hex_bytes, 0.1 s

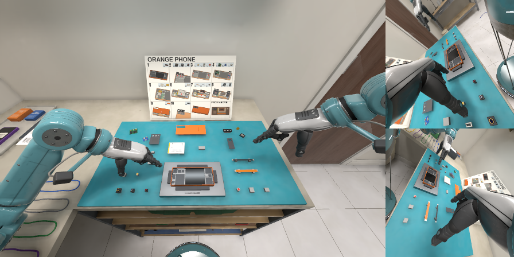R 246 316 233, 0 100 0, -91 0 42, 71, tips 15 -12 123, 15 104 124, 6 44 74. L -164 390 201, 0 100 0, -96 0 -26, 72, tips 15 12 123, 16 -105 124, 6 -45 81. Base. Head 0 46. Camera 467, 0 72 70, 100 0 0

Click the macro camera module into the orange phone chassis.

80080080080080080042780080080080080080080080080080080080080080080040D800800800800800800800800800800800800800800
